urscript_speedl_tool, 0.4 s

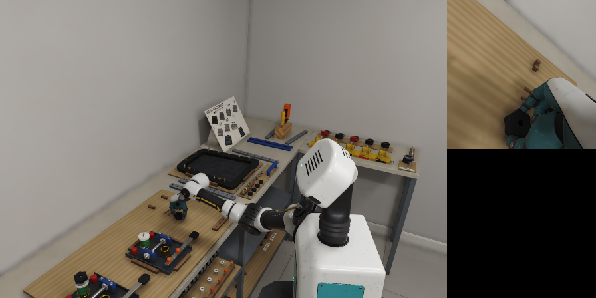R -187 940 1311, 1 100 0, -86 1 51, 19, tips 15 23 124, 15 70 125, 7 44 72, -10 40 64, -21 39 58. Base. Camera 1773, 1 42 91, 100 -2 0

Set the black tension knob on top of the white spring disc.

speedl(in_tool([0.042, 0.001, -0.046, -0.03, 0.00, -0.13]), a=5)
rq_move(244)
set_thumb([-0.001, 0.003, 0.001])
set_index([0.001, 0.002, 0.002])
set_middle([0.000, 0.000, -0.009])
set_ring([0.000, 0.000, -0.008])
set_little([0.001, 0.000, -0.007])
set_base([0.000, 0.000, 0.000])
